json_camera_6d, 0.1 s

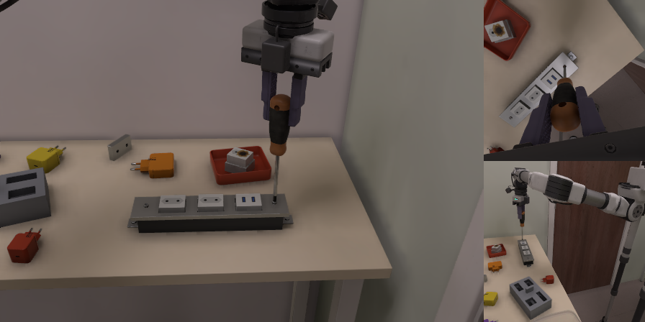R 57 -68 639, -2 84 54, 88 27 -39, 28. Base. Camera 474, 2 -85 -53
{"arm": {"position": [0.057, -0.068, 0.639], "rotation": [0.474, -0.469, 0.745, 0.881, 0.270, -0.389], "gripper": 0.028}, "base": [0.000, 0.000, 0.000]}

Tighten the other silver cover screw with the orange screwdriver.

{"arm": {"position": [0.057, -0.063, 0.642], "rotation": [0.859, -0.264, 0.438, 0.511, 0.475, -0.717], "gripper": 0.019}, "base": [0.000, 0.000, 0.000]}
